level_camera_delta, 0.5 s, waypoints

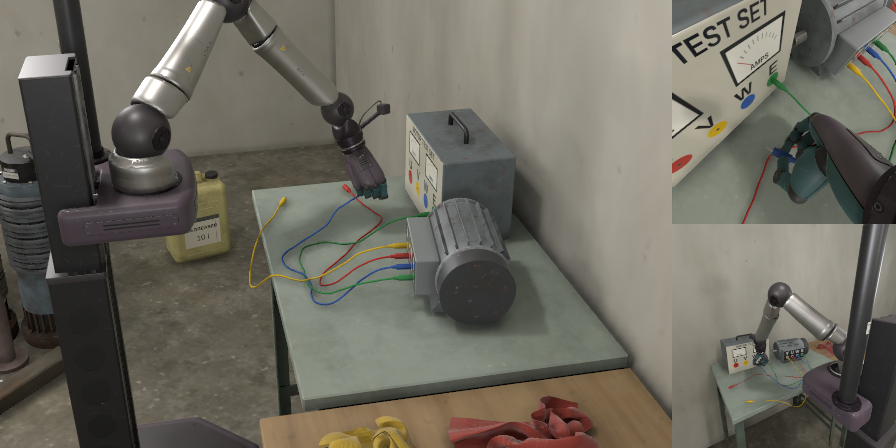R 79 933 1934, 13 87 47, 43 38 -82, 0, tips 18 35 106, 19 55 108, 7 45 62, -10 43 56, -22 42 51. Base. Camera 1010, -1 46 89, 100 2 0

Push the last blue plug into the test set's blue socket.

R555526476504531510500t503524483i506476480m500499501r500500500l501499501 B500500500
